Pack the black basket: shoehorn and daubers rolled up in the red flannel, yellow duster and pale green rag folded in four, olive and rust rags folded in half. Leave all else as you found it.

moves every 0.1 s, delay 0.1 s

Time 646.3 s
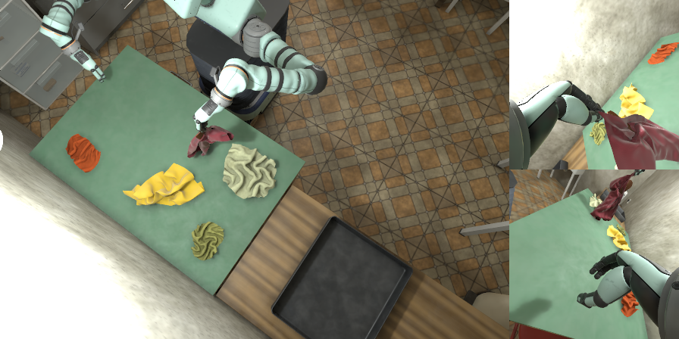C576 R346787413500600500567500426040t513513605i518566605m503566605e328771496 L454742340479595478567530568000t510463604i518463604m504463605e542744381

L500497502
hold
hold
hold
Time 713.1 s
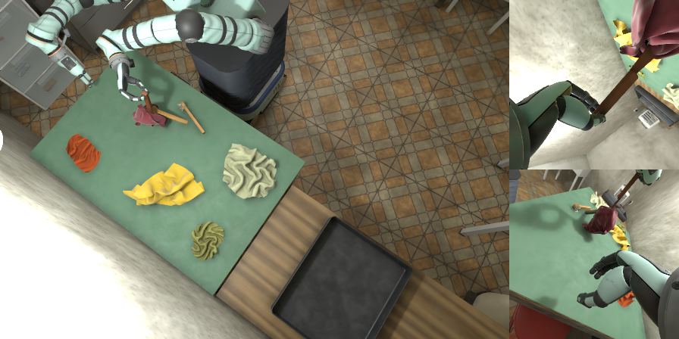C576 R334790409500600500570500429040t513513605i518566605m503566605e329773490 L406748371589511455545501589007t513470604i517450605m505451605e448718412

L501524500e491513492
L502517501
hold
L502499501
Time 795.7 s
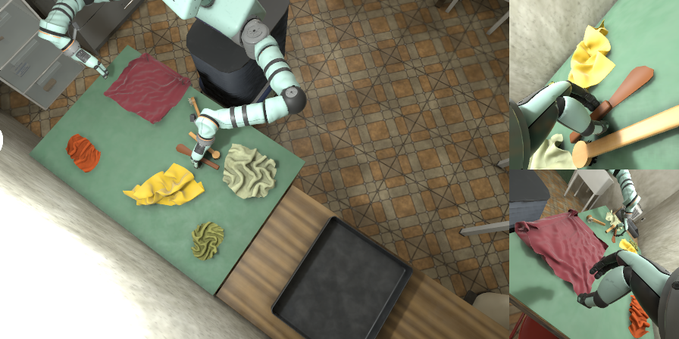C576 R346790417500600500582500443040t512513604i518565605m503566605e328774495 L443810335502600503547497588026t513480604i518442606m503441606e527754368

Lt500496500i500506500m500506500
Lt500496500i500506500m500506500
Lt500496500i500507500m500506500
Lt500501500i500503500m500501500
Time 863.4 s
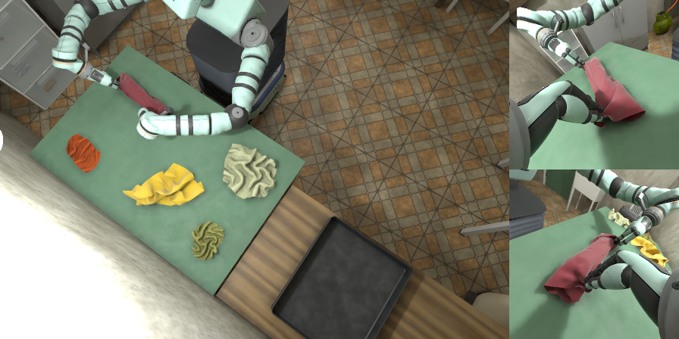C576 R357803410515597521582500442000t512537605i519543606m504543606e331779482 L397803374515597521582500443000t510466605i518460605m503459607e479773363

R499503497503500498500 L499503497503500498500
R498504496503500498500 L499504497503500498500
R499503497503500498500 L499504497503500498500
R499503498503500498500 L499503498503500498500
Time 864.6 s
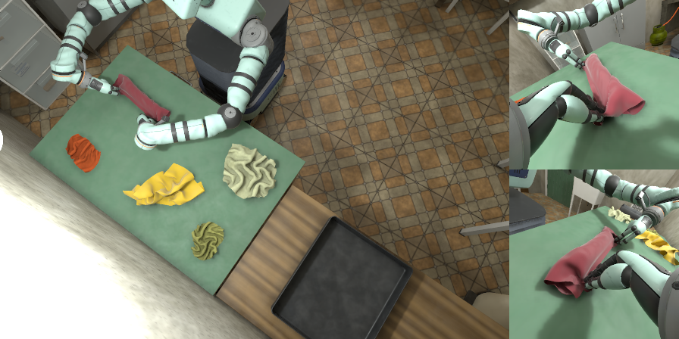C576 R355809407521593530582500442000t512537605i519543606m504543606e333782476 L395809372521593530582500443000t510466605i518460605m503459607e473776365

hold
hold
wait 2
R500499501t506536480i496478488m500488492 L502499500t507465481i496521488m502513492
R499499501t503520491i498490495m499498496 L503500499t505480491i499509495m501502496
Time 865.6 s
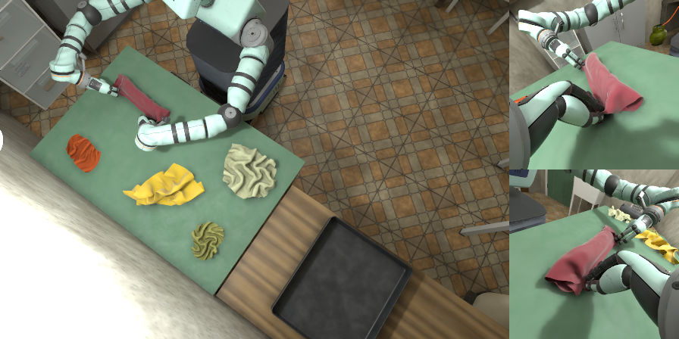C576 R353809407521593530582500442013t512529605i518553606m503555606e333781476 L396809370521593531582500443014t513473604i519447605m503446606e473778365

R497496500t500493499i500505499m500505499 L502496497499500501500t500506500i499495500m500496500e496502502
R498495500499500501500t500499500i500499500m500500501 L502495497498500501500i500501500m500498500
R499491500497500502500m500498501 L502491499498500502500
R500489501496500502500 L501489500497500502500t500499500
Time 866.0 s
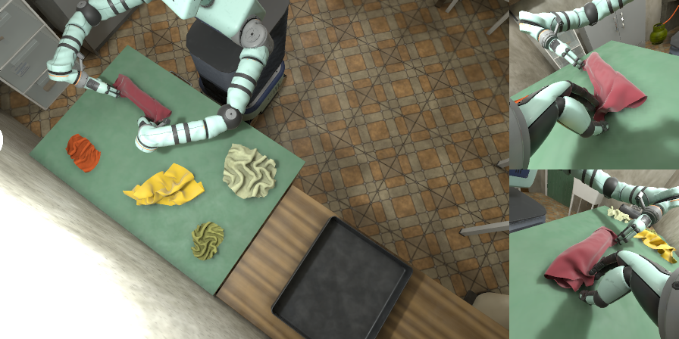C576 R352808407521593529582500442031t513518604i518561605m503562605e333780477 L396808368520594529582500443031t513483604i517439605m503439605e474778365

R500486500496500503500 L501486500496500503500
R499484500496500504500 L501484499495500503500
R500483500495500504500 L501483499495500503500
R500484500495500503500 L501484500496500503500
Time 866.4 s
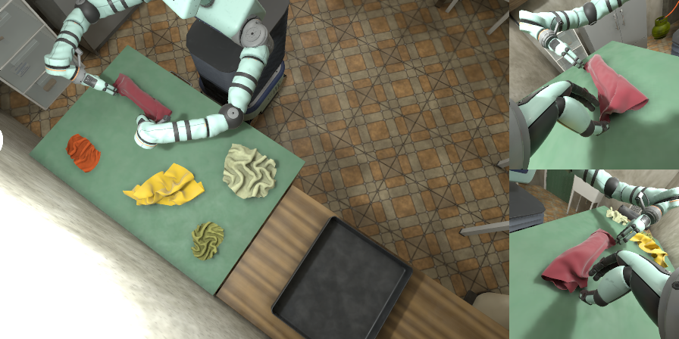C576 R351802406516596523582500442030t513518604i518560605m504561606e332777478 L396802367516596523582500443030t513482604i517439605m504439605e475774364

R500489501 L501490501497500502500
L501496500499500501500
hold
R501499500
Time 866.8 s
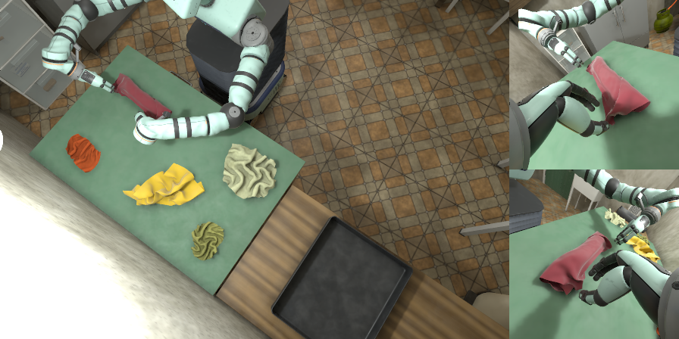C576 R351799406514597520582500442030t513518604i518560605m504561606e332776479 L396799367514597519582500443030t513482604i517439605m504439605e476773364

R501498501499501501500t500497500i500504500m500503499 L502497502499499500500t500503500i500496500m500496500
R501494503498507502500t500491500i500509500m500509499 L504493503497493501500t500509500i500491500m500491500
R502490505496514504500t500486500i500514500m500514500 L506490503495486503500t500514500i500486500m500486500
R502488506495517505500t500482500i500517500m500517500 L507488503494483503500t500518500i500483500m500483500
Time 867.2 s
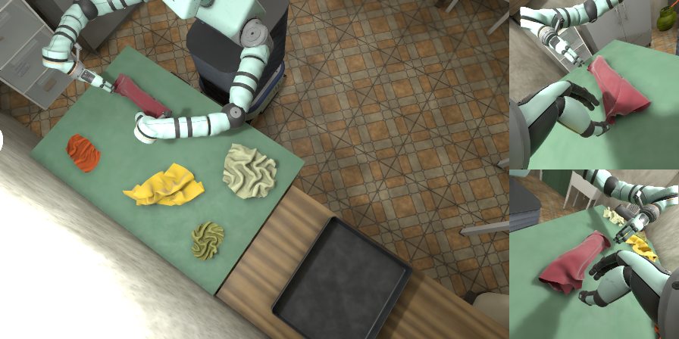C576 R351797407513598515575501434045t513511604i518569605m504569605e330776483 L397797368510598517588499452045t513489604i517431605m504431605e481773362

R502488505495517505500t500483500i500518500m500518500 L507489503494483503500t500517500i500482500m500482500
R502490505495517505500t500484499i500515499m500515500 L506490504494483503500t500516499i500485499m500485500
R503491506496517504500m500510500 L506492504494483503500
R503493506497517503500 L505493504496484502500
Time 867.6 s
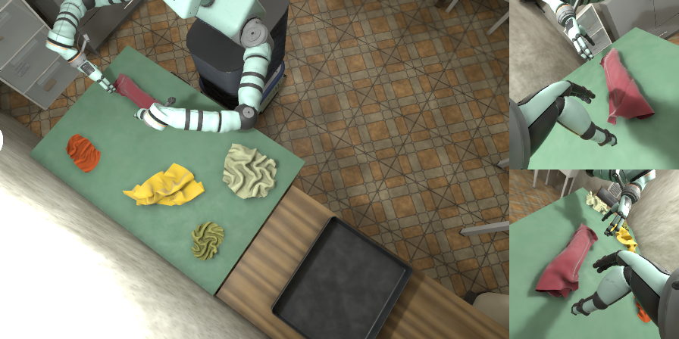C576 R351794408508599507558501418081t513492604i518588605m504587605e328774493 L399794369503599510597499474081t512508604i518413605m503413605e491769361

R503495504498517503500 L504495504497484501500
R503497503499518502500 L504497504498484500500m500499500
R503498503500518501500 L503498504499485500500
R503498504500518501500 L503498503499485500500
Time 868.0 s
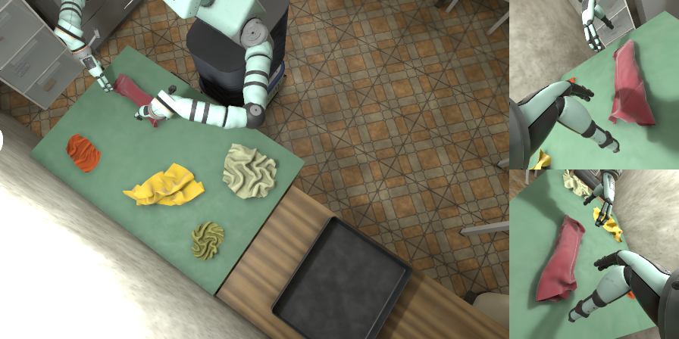C576 R352792410506600502533500406081t513490603i518589604m504590605e328770499 L400792370500600506600500498081t512511603i518411604m503411605e495766361

R503498504500518501500 L503499503499485500500
R503498503500518501500 L503499504499485499500
R503499503500518501500 L503499504499484499500
R503500503500518501500 L503499504499484500500
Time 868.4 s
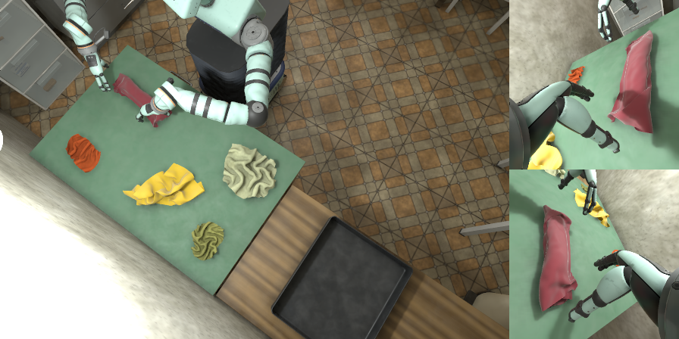C576 R353792411505600501506501400081t513490603i518589604m504590605e328767502 L401793371500600504598499522081t512511603i518411604m503410605e496762361

R504499504500518501500 L503499504499485500500
R504499504500518502500 L503499504499485500500
R504499503500518502500 L503500504499484499500
R504500503500518501500 L503500504499484499500
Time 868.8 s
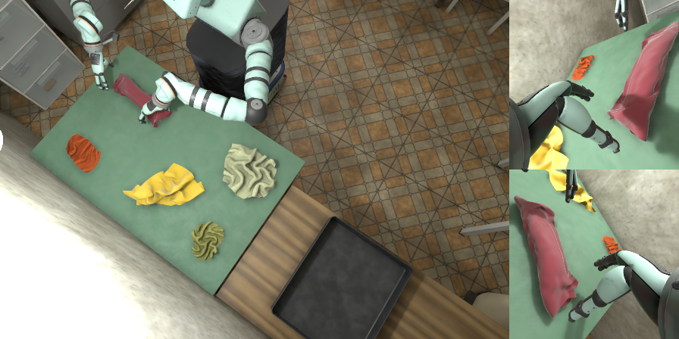C576 R354793412503600500478501402081t513489603i518589604m504590605e328764502 L402793372499600503589500545081t512511603i518411604m503410605e495758362

R503500504500518501500 L502500504499485500500
R504499504500518501500 L502500505499485500500
R504499503500518501500 L503499505498484500500
R504499503500518501500 L503499504499484500500
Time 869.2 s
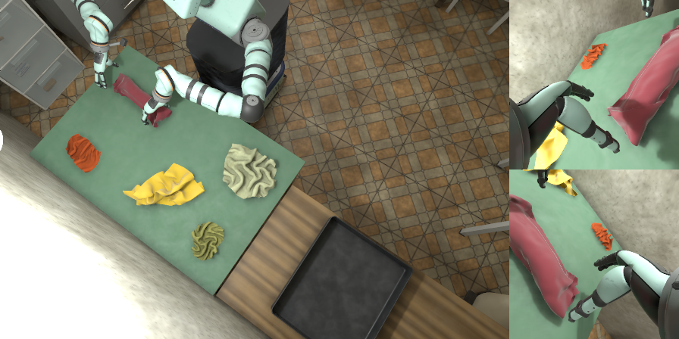C576 R355794414501600500452500412081t513489603i518589604m504590605e329761498 L403794374499600501576500565081t512511603i518411604m503410605e491754363

R504499503500517501500 L503500504499486499500
R503499502500511501500 L502499502499491499500
hold
L501498501
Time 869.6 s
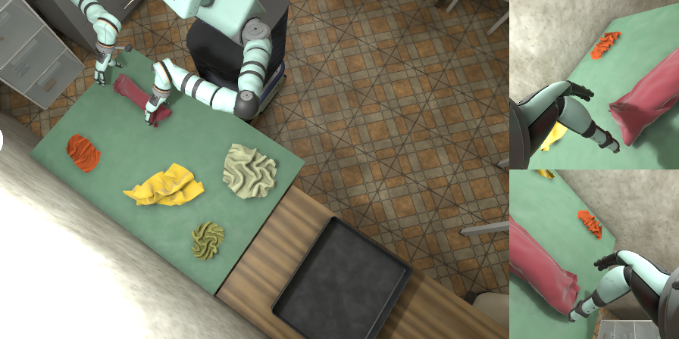C576 R356794415500600500435500424081t513489603i518589604m504590605e329759495 L404794375500600499564500577081t512511603i518411604m503410605e488751364

hold
hold
hold
R502504500 L499504501
R503510499500499500500 L498510500
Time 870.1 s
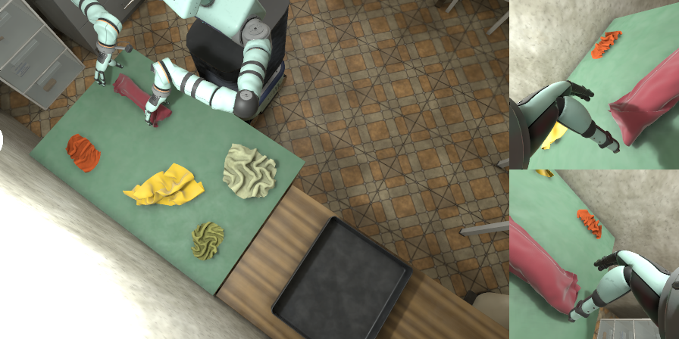C576 R356795414500600500435500424081t513489603i518589604m504590605e329759495 L403795375500600499564501577081t512511603i518411604m503410605e488751364

R503512499 L498513500500499500500
R503511499500499500500 L497512500
R503511499 L498511501
R503511500 L499511501500499500500
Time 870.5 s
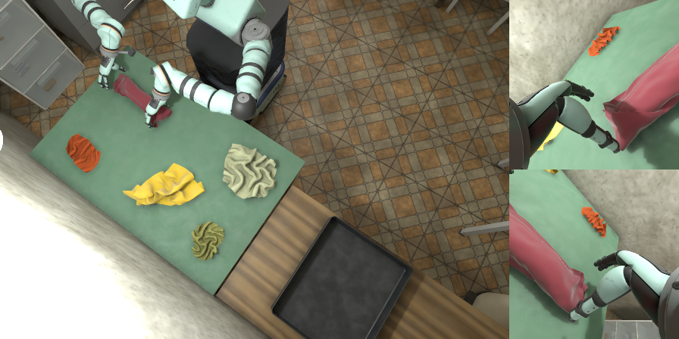C576 R357801414500600500437500423081t513489603i518589604m504590605e329762494 L402801375500600499563500577081t512511603i518411604m503410605e486754363

R503512500 L500512502
R502512500 L501512503
R501510501 L503511505
R501509501 L504509505
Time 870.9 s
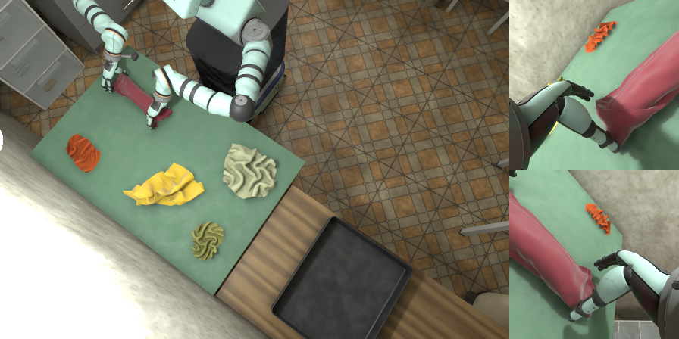C576 R357807414500600500437500423081t513489603i518589604m504590605e329766493 L402807376500600499563500578081t512511603i518411604m503410605e485757363

R501507501 L505507505
R501506501 L504506505
hold
hold
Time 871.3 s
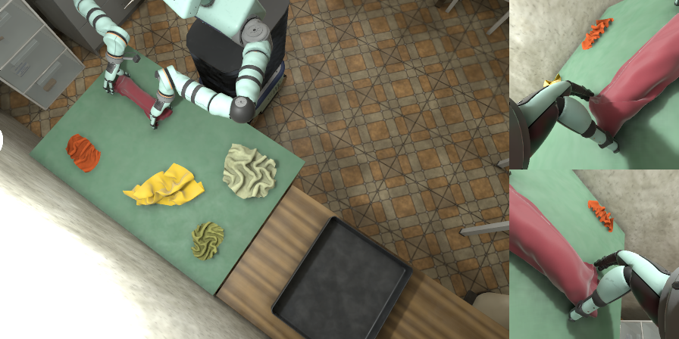C576 R358810414500600500437500423081t513489603i518589604m504590605e329767493 L403810377500600499563500578081t512511603i518411604m503410605e485759363

L501499501
hold
Rt500502501i500497501m500497500 Lt500497501i500506501m500503500
Rt500508501i500492501m500492500 Lt500492501i500511501m500508500
Rt500511501i500488501m500488500 Lt500489501i500514501m500512500
Rt500512501m500488500 Lt500488500i500512500m500512500
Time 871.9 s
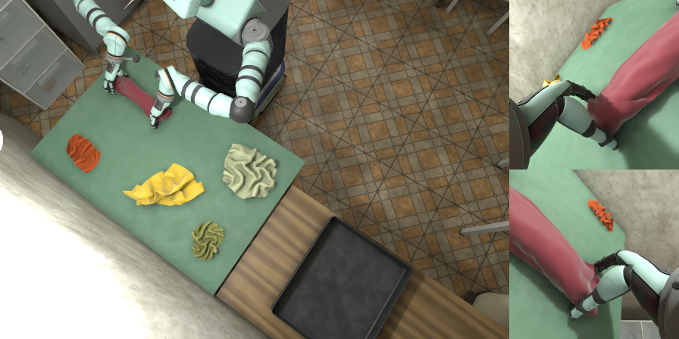C576 R357810414500600500437500423074t513495604i518580607m504582605e329767493 L403810378500600500563500578071t513503605i517421605m504418605e485759363

Rm500488500 Lt500488500i500512500m500512500
Rt500506499i500494499m500488500 Lt500488500i500511500m500512500
Rt500503498i500491499m500488500 Lt500487500i500505500m500512500
Rt500507499i500490500m500495500 Lt500495500i500505500m500505500
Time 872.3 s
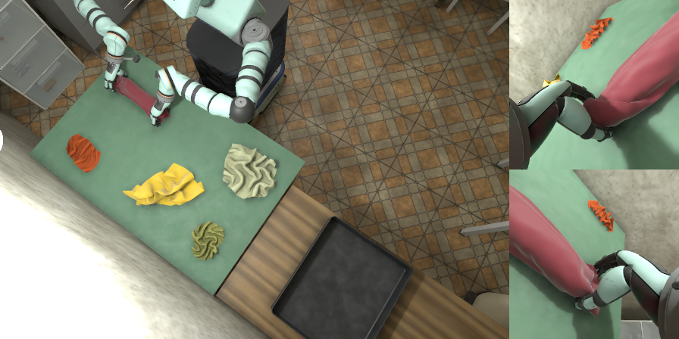C576 R357810414500600500437500423052t513505605i518571606m504568605e329767493 L403810378500600500563500578043t513489605i517434605m504433606e485759363

Rt500511500i500496500m500495500 Lt500496500m500505500
Rt500506500i500495500 Lt500501500i500501500m500501500
Rt500504500 Lt500495499i500503499m500503499
Rt500500499i500499500 Lt501489499i500507499m500504499
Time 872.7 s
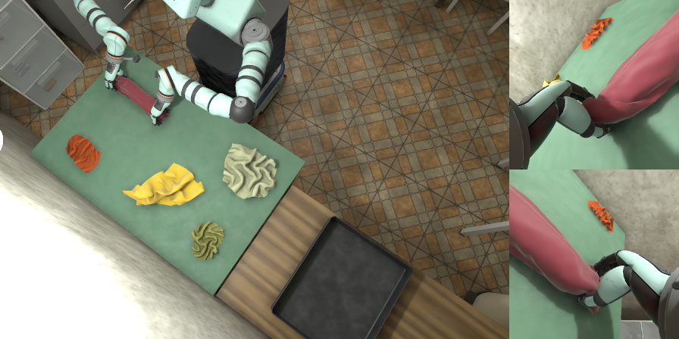C576 R357810414500600500437500423038t513513605i518564605m504563605e329767493 L403810378500600500563500578037t513486604i517437605m504437605e485759363

Rt500505499i500497499m500497499 Lt501486498i500509499m500505499
Rt500511499i500494499m500495499 Lt501488498i500508499m500505499
Rt501514498i500491498m500495498 Lt500495499m500505500
Rm500495499 Lt499500500i500502500
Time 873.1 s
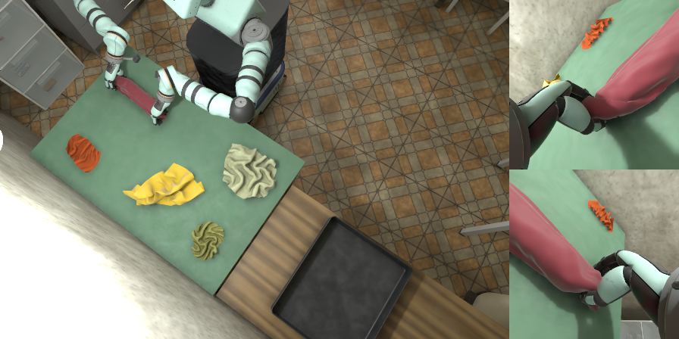C576 R357810414500600500437500423024t513522603i517558604m504559604e329767493 L403810378500600500563500578016t514473603i517446604m504442604e485759363

Rt500505499i500496500 L501498500t499503501i500500501
Rt500500501i500499501m500498501
Rt499497501i500501501 Lt500502501m500501500
Rm500499501 L500499500
R500499500i500500501m500498500
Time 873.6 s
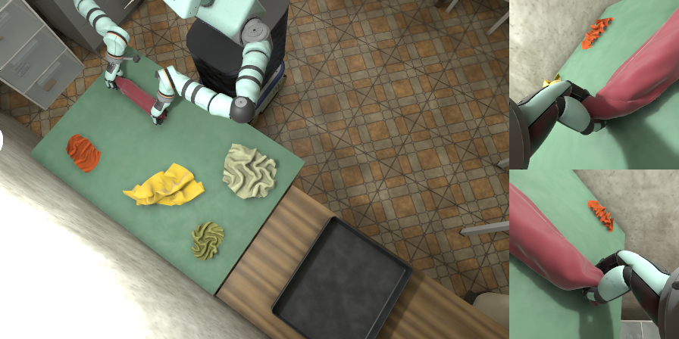C576 R358810414500600500437500423019t513524603i517556605m504555605e329767493 L403810377500600500563500578018t513476604i517446605m504445605e485759363

Rt500498500 L500498500t500501500
R501498500t500499501
hold
hold
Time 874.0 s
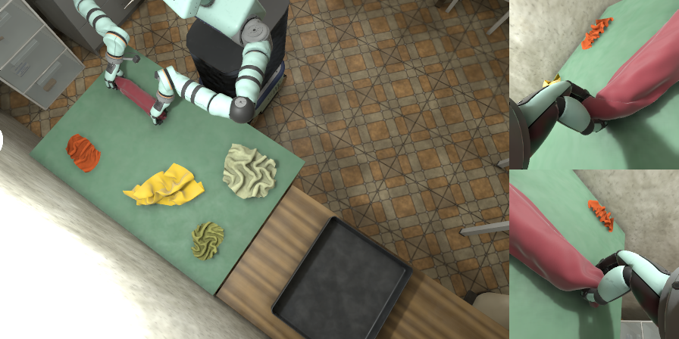C576 R357810414500600500437500423020t513522604i517556606m504554605e329767493 L403810377500600500563500578019t513477604i517446605m504445605e485759363

Rm500499500
hold
Ri500499500
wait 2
Rm500499501 Li500499500
hold
Rt500501500m500499500 Lt500501500
Ri500499500
Rm500499500
hold
Rt500503500i500498500m500498500 Lt500498500i500502500m500501500
Rt501510498i500493498m500496499 Lt501491499i500506499m500504500
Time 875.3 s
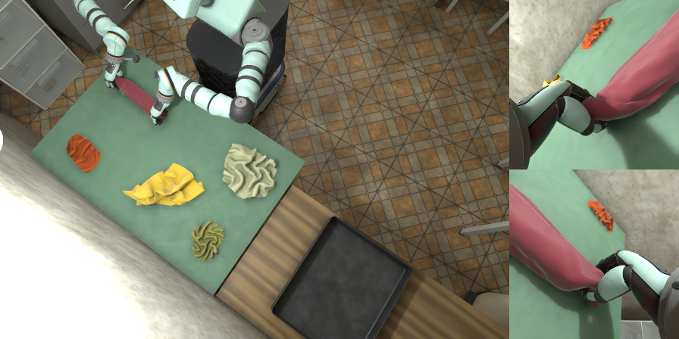C576 R357810414500600500437500423017t513523605i517554606m504552606e329767493 L403810377500600500563500578020t513478604i517445605m504445605e485759363

R502498501t501519494i500488496m500493497 Lt502483495i500511496m500506498
Rt502524491i499485494m500491496 L501499501t502478492i500514495m500508497
Li500511496m500507498
L501498501t501488495
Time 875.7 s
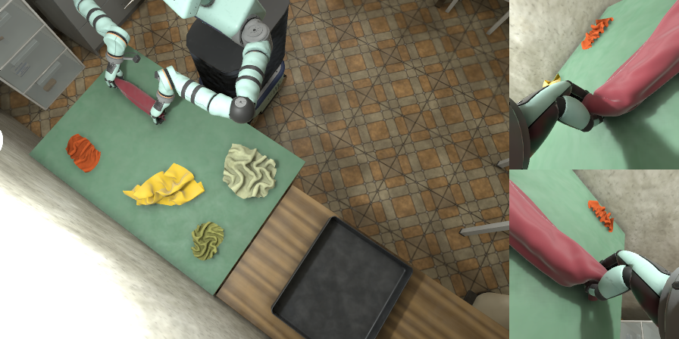C576 R358810414500600500437500423001t514533602i517547604m504546604e329767493 L403810377500600500563500578000t514465601i518453603m504453603e485759363

Ri500489496m500494498 L501498501t501488495i499509497
Rt502517493 Lt501487494i499510496m500503499
Ri501487495m500494498 Lt501486494i499511496m500504499
Rt502518492m501493498 Li499512496
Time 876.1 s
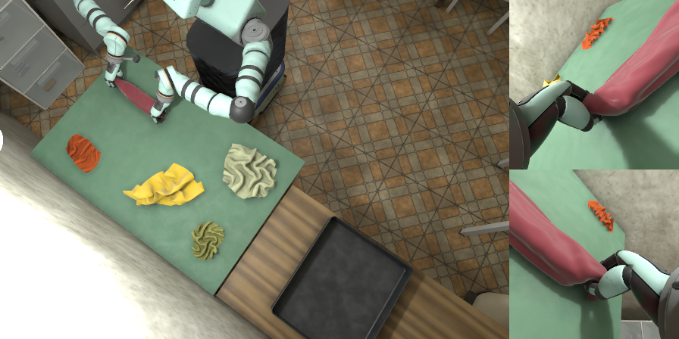C576 R358810414500600500437500423000t514533603i518547604m503546604e329767493 L403810377500600500563500578000t514464601i519453604m503455603e485759363

R501499501 Lt502486494
Ri498487495m501493497 Lt502485494i498513495m500504499
Rt501519492
Ri498487494m500493496 Lt502484493i498513494m500505498
